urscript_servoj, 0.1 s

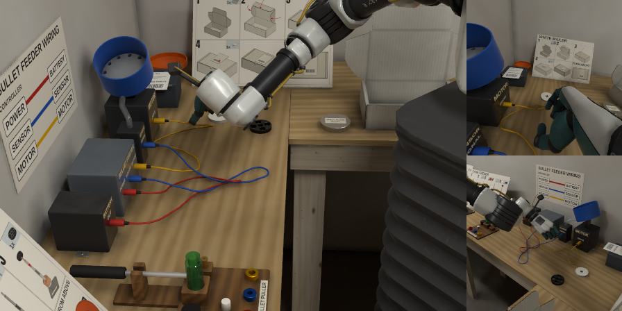R joints -27 58 98 11 -102 167, 202 -662 113, 15 -50 -85, -82 -54 18, 17, tips 17 24 107, 17 70 108, 7 44 74, -10 40 66, -21 39 59. Torso joints 426. Base. Camera 883 451 809, -49 -69 -53, -80 59 -4
servoj([-0.4785, 1.0149, 1.7151, 0.1970, -1.7819, 2.9117])
rq_move(209)
set_thumb([0.017, 0.024, 0.107])
set_index([0.017, 0.070, 0.108])
set_middle([0.007, 0.044, 0.074])
set_ring([-0.010, 0.040, 0.066])
set_little([-0.021, 0.039, 0.059])
set_torso([0.426])
set_base([0.000, 0.000, 0.0000])

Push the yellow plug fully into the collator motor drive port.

servoj([-0.4686, 1.0077, 1.7110, 0.1889, -1.7848, 2.9027])
set_thumb([0.017, 0.024, 0.106])
set_middle([0.007, 0.043, 0.074])
set_little([-0.021, 0.040, 0.059])
